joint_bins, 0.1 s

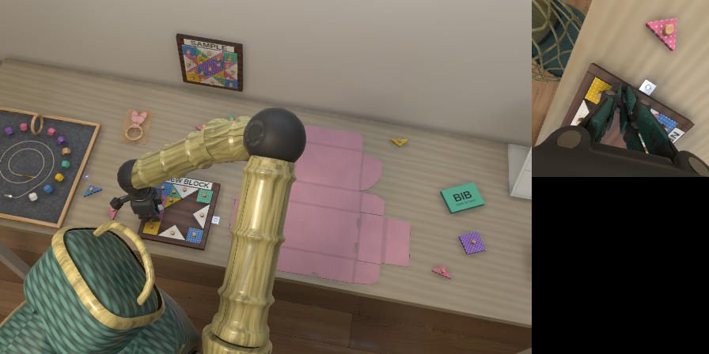R joints 122 -13 58 116 -71 -44 -14, 414 257 834, 0 0 -100, 82 57 0, 10. Torso joints 606. Base. Camera 22 -312 2251, 42 22 -88, 51 -86 3

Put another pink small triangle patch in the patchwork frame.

128 128 128 128 128 128 128 47 128 128 128 128
